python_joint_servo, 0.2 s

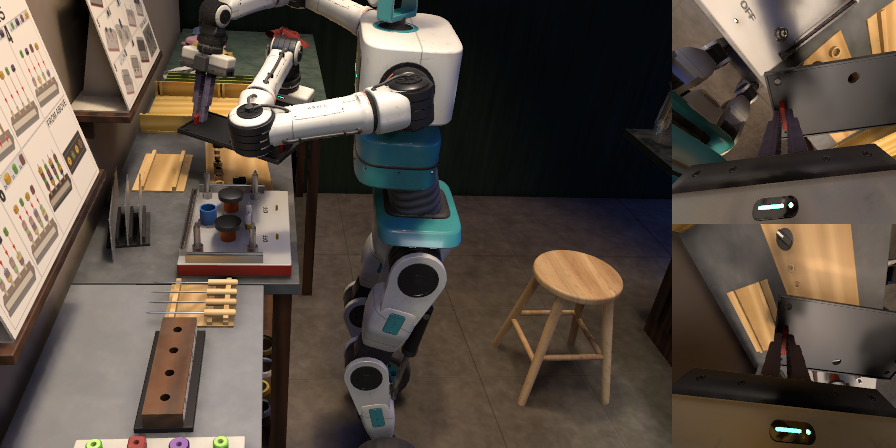R joints 107 35 -105 92 102 -72 -15, 535 -129 164, 16 15 -98, -93 35 -9, 10. L joints 80 17 -77 120 84 -89 -10, 309 -47 142, 0 -27 -96, 93 -35 9, 10. Torso joints 394. Base. Camera 219 1464 806, -3 -86 -51, -100 0 7
right.servo_j([1.869, 0.603, -1.837, 1.603, 1.772, -1.256, -0.261])
right.gripper.move(0.010)
left.servo_j([1.398, 0.291, -1.338, 2.094, 1.464, -1.547, -0.168])
left.gripper.move(0.010)
torso.move(0.394)
base.move(0.000, 0.000, 0.000)

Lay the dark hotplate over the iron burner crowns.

right.servo_j([1.893, 0.571, -1.833, 1.632, 1.771, -1.266, -0.068])
right.gripper.move(0.000)
left.servo_j([1.398, 0.442, -1.276, 2.130, 1.580, -1.581, -0.411])
left.gripper.move(0.000)
